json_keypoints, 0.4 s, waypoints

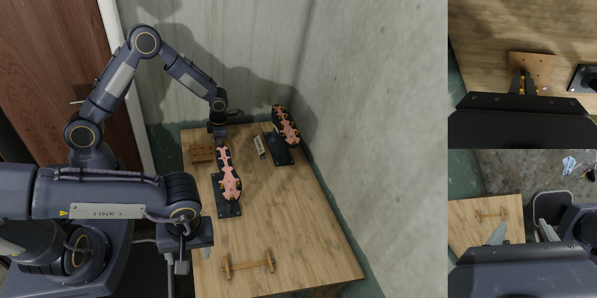R 356 -257 231, 0 0 -100, -100 0 0, 70. L 506 291 33, 0 0 -100, 0 -100 0, 9. Base. Camera 379 -559 869, 12 70 -71, 99 -16 1
{"right": {"points": [356.0, -256.6, 350.5, 400.9, -257.1, 230.5, 311.1, -257.1, 230.5]}, "left": {"points": [505.5, 291.6, 153.3, 505.5, 277.0, 33.4, 505.5, 305.6, 33.3]}, "base": [0.0, 0.0, 0.000]}

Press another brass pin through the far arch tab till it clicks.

{"right": {"points": [356.0, -256.5, 350.5, 400.8, -257.0, 230.5, 311.1, -257.0, 230.5]}, "left": {"points": [505.8, 292.5, 163.6, 506.0, 282.1, 43.7, 506.0, 302.5, 43.6]}, "base": [0.2, 0.0, 0.000]}
